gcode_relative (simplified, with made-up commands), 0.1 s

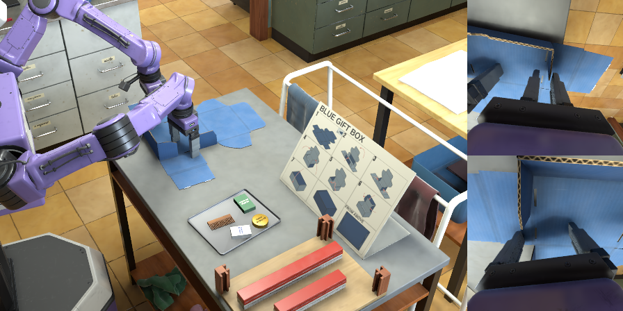R 557 -57 15, 1 0 -100, -32 95 0, 90. L 509 97 57, 5 0 -100, -8 100 0, 24. Base. Camera 204 -1449 1140, 27 73 -63, 94 -35 -1

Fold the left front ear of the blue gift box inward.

T1 G91 G1 X0.0 Y0.0 Z0.0 A0.0 B0.0 C0.0 S90.0
T2 G91 G1 X16.4 Y5.0 Z0.3 A0.1 B1.4 C0.1 S21.3
